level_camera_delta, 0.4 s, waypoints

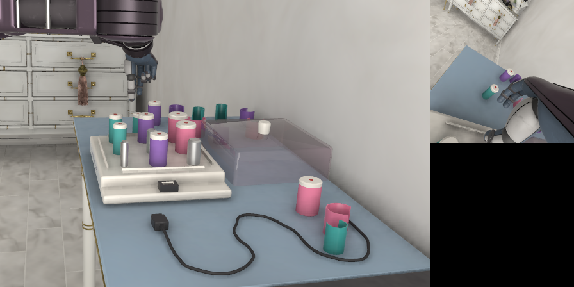R -161 278 1224, -1 100 1, 4 -1 100, 45, tips 13 11 104, 20 68 105, 6 68 105, -8 34 55, -18 32 50. Base. Camera 418, 2 30 95, 100 -7 0

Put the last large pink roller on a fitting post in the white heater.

R625514405500556500509t500495500i500504500m500504500r500500500l500500500 B500500500
